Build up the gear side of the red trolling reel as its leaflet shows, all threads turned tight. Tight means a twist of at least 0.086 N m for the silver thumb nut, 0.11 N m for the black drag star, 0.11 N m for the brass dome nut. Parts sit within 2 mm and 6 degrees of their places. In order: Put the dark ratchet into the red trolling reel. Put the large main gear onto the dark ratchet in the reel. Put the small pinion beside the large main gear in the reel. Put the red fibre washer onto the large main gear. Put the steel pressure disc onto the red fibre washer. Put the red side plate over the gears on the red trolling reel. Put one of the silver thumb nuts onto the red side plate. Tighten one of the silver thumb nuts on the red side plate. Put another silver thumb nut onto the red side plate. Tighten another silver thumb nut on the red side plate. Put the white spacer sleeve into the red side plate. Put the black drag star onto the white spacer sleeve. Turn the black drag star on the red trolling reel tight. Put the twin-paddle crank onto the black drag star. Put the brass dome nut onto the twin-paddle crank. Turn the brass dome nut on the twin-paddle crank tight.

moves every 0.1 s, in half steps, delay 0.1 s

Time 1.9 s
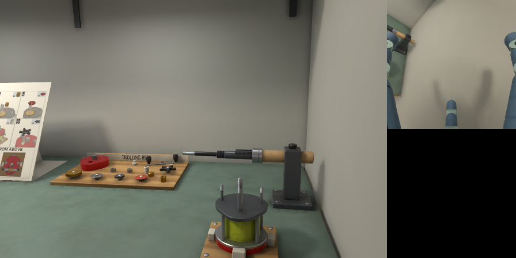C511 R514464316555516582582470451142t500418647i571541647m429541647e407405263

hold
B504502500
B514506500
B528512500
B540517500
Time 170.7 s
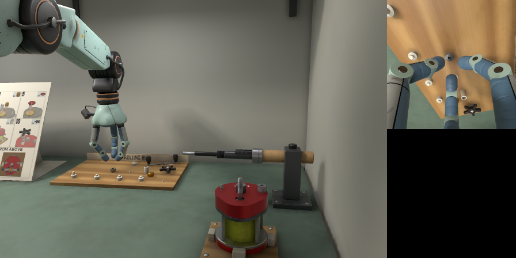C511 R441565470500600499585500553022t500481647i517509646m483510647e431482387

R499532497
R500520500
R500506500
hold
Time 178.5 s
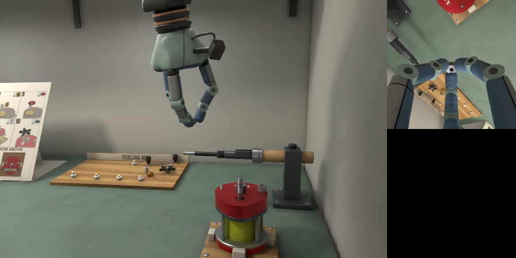C511 R501526387510599509404511476009t500487646i511506646m489506646e447416330

R545566455483488516500
R529562470
R516554481
R507538490500502500500
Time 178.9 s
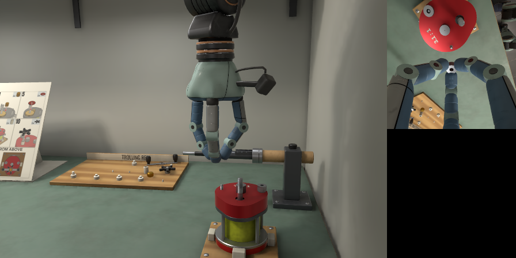C511 R509539379499600499405499468009t500487646i511506646m489506646e457423335

R504524497
R500512500
R500502500501500498500
R500500500
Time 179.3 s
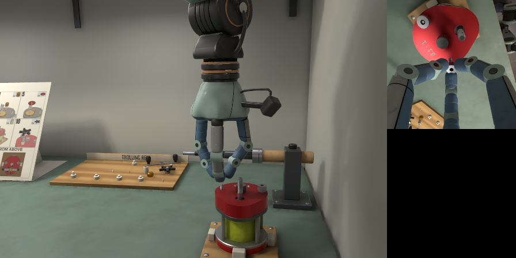C511 R510544378499600499405499469009t500487646i511506646m489506646e458424336

hold
hold
hold
R499500502
R503504504
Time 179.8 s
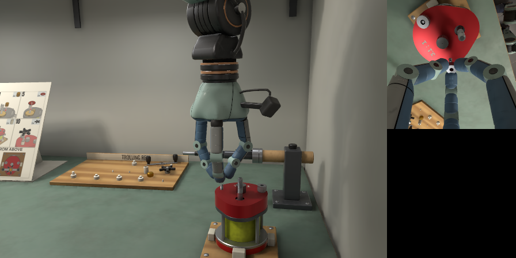C511 R510544378499600499405499469009t500487646i511506646m489506646e458424336

R503508504
R502510501
R500510500
R500510500
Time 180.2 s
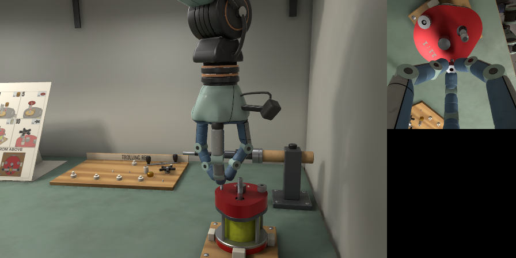C511 R510546378499600499405499469009t500487646i511506646m489506646e459425337

R500510500
R500510500
R500508500
hold
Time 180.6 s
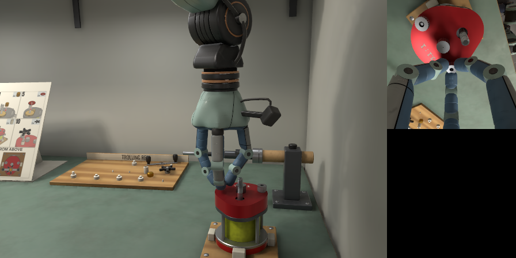C511 R510548378499600499405499469009t500487646i512506646m490506646e460426338

hold
R499502502500524500500
R499502502500568500500
R500502500500598500500
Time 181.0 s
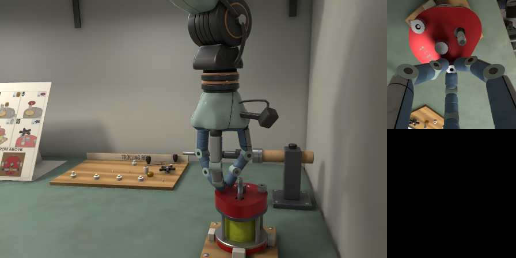C511 R510548378500600499400500492009t500487646i512506646m490506646e460426338

R500504500500606500500
R500504500500606500500
R500502500502606501500
R500502500502608501500
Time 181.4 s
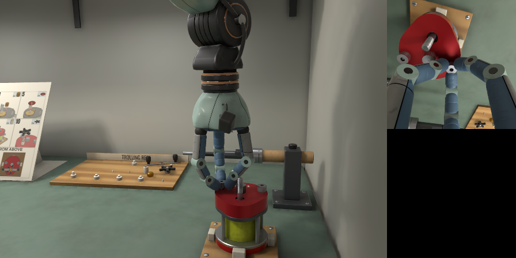C511 R510548378500600500424500565009t500487646i512505646m490506646e460426338

R499504502499608502500
R497504501499608502500
R497502501500610500500t500511494i488494493m511492493
R499502502500608500500
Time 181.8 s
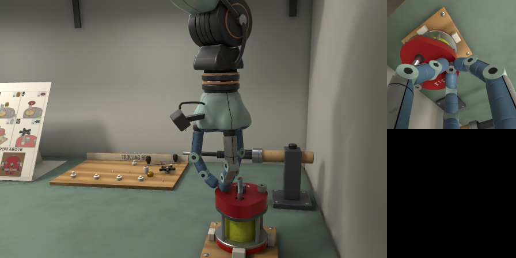C511 R510548378500600499496501600009t500487646i511505646m489505646e460426338

R499502502502606501500
R499502502502608501500
R497502501500608500500
R499504502500608500500
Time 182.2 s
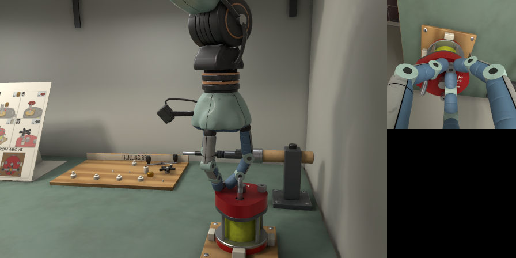C511 R510548378500600499569501573009t500487646i511506645m489506646e460426338

R499504502502608501500i490494495
R499502502502608501500
R499502502502610501500
R499502502500610500500
